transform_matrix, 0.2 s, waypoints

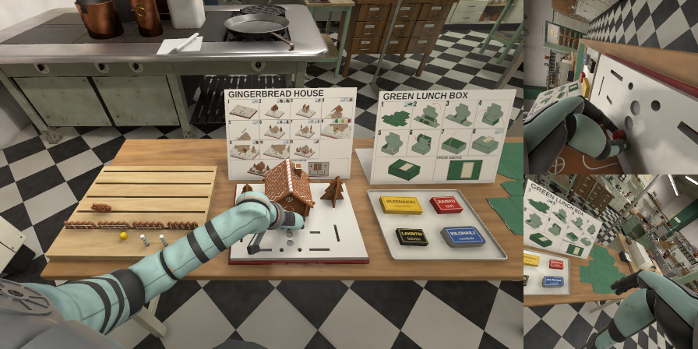R 395 -385 1277, -1 0 -100, 91 -42 -1, 81, tips 13 -10 103, 18 89 104, 3 90 105. L 473 110 889, 44 19 -88, -38 93 1, 6, tips 14 -26 105, 13 -51 106, 6 -38 53. Base. Camera 85 30 1487, 65 27 -71, 37 -93 -1
right matrix: 0.425 0.905 -0.007 0.395 0.905 -0.425 0.003 -0.385 -0.001 -0.008 -1.000 1.277; gripper: 0.081; thumb: 0.013 -0.010 0.103; index: 0.018 0.089 0.104; middle: 0.003 0.090 0.105
left matrix: -0.815 -0.376 0.442 0.473 -0.327 0.927 0.186 0.110 -0.479 0.007 -0.878 0.889; gripper: 0.006; thumb: 0.014 -0.026 0.105; index: 0.013 -0.051 0.106; middle: 0.006 -0.038 0.053
base: 0.000 0.000 0.000

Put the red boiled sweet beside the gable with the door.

right matrix: 0.425 0.905 -0.008 0.395 0.905 -0.425 0.002 -0.385 -0.002 -0.008 -1.000 1.277
left matrix: -0.815 -0.376 0.441 0.474 -0.327 0.926 0.186 0.110 -0.479 0.007 -0.878 0.889; gripper: 0.000; thumb: 0.014 -0.034 0.103; index: 0.014 -0.043 0.104; middle: 0.006 -0.037 0.054
